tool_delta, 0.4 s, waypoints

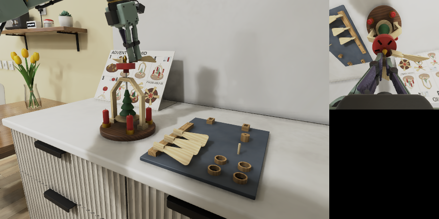R -103 16 665, 20 96 20, -71 0 71, 7. Base. Camera 268, 0 28 96, 100 -2 0

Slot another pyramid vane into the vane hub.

R501509500488500459493
